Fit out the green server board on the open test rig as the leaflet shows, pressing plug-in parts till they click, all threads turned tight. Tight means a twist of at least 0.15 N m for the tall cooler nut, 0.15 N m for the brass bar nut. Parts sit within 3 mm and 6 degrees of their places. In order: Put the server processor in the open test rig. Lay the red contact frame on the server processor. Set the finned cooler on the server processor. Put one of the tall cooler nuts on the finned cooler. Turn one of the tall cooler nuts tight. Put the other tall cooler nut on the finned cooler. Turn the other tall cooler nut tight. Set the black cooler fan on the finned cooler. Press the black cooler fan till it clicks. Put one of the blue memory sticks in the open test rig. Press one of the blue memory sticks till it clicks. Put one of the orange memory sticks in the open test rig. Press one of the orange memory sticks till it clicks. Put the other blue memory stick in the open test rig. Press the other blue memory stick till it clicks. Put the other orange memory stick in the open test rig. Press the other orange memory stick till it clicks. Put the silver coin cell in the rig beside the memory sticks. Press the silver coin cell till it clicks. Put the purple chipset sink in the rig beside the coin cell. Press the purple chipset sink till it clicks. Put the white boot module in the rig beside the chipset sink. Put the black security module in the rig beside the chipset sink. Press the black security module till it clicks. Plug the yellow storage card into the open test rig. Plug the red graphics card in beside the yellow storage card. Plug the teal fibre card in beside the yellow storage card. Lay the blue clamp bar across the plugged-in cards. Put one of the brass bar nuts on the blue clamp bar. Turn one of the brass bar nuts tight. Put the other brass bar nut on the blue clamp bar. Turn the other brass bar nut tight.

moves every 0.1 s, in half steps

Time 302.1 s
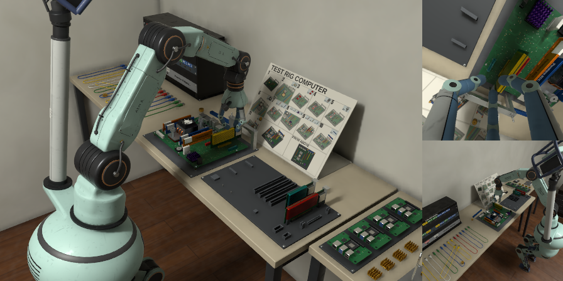C532 R523695595499600498443502582026t500478646i517511646m483511646e468598538

R555500411501500498500i501500500
R554500409i501500500m499500500
R554500409500500500500
R553500412500498500500
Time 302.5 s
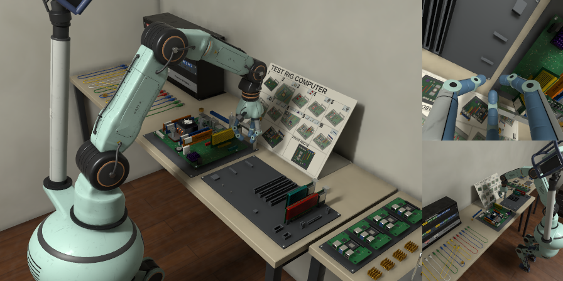C532 R536695573500600499443501582028t500478647i518511646m482511646e471596530

R555500413
R555500411
R554500410500500500500
R553500412
